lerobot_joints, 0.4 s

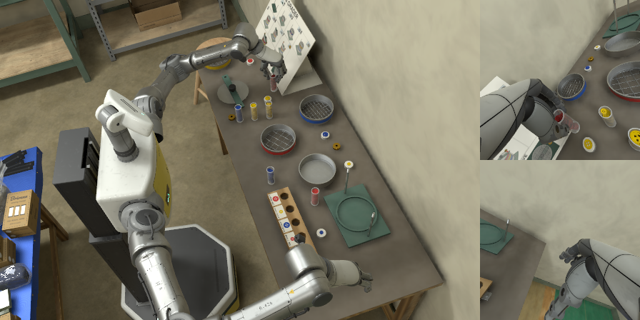R joints 75 93 -59 90 -87 66 -163, 623 -450 302, 0 0 -100, 100 0 0, 104, tips 9 -10 133, 25 112 135, 7 113 135, -11 113 131. L joints 13 65 9 115 70 -83 8, 564 503 150, -1 1 -100, -96 27 1, 20, tips 15 -31 134, 25 -67 135, 7 -67 134, -11 -45 61. Torso joints 650. Base. Camera 428 -920 1597, -2 58 -81, 99 -10 -10
{"right_j1.pos": 74.8, "right_j2.pos": 93.4, "right_j3.pos": -59.4, "right_j4.pos": 89.8, "right_j5.pos": -87.3, "right_j6.pos": 66.0, "right_j7.pos": -162.7, "right_grip.pos": 100, "right_thumb_x.pos": 8.8, "right_thumb_y.pos": -10.0, "right_thumb_z.pos": 133.1, "right_index_x.pos": 24.9, "right_index_y.pos": 112.2, "right_index_z.pos": 134.9, "right_middle_x.pos": 6.5, "right_middle_y.pos": 112.7, "right_middle_z.pos": 135.3, "right_ring_x.pos": -11.4, "right_ring_y.pos": 113.1, "right_ring_z.pos": 131.3, "left_j1.pos": 12.9, "left_j2.pos": 65.5, "left_j3.pos": 9.2, "left_j4.pos": 114.7, "left_j5.pos": 69.9, "left_j6.pos": -83.1, "left_j7.pos": 8.3, "left_grip.pos": 19, "left_thumb_x.pos": 15.3, "left_thumb_y.pos": -30.6, "left_thumb_z.pos": 133.8, "left_index_x.pos": 25.4, "left_index_y.pos": -66.7, "left_index_z.pos": 135.5, "left_middle_x.pos": 6.5, "left_middle_y.pos": -66.6, "left_middle_z.pos": 134.4, "left_ring_x.pos": -10.8, "left_ring_y.pos": -45.5, "left_ring_z.pos": 60.9, "t1.pos": 649.8, "forward.pos": 0.0, "left.pos": 0.0, "turn_left.pos": 0.0}

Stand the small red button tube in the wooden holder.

{"right_j1.pos": 74.9, "right_j2.pos": 93.5, "right_j3.pos": -59.3, "right_j4.pos": 89.8, "right_j5.pos": -87.2, "right_j6.pos": 66.1, "right_j7.pos": -162.7, "right_grip.pos": 100, "right_thumb_x.pos": 8.8, "right_thumb_y.pos": -9.9, "right_thumb_z.pos": 133.1, "right_index_x.pos": 24.9, "right_index_y.pos": 112.2, "right_index_z.pos": 134.9, "right_middle_x.pos": 6.5, "right_middle_y.pos": 112.7, "right_middle_z.pos": 135.4, "right_ring_x.pos": -11.4, "right_ring_y.pos": 113.0, "right_ring_z.pos": 131.4, "left_j1.pos": 25.1, "left_j2.pos": 58.9, "left_j3.pos": -6.2, "left_j4.pos": 121.4, "left_j5.pos": 58.9, "left_j6.pos": -86.8, "left_j7.pos": 23.7, "left_grip.pos": 5, "left_thumb_x.pos": 16.3, "left_thumb_y.pos": -49.5, "left_thumb_z.pos": 127.9, "left_index_x.pos": 23.5, "left_index_y.pos": -55.9, "left_index_z.pos": 131.7, "left_middle_x.pos": 6.2, "left_middle_y.pos": -58.9, "left_middle_z.pos": 130.9, "left_ring_x.pos": -10.8, "left_ring_y.pos": -46.7, "left_ring_z.pos": 60.4, "t1.pos": 649.1, "forward.pos": 0.0, "left.pos": 0.0, "turn_left.pos": 0.0}
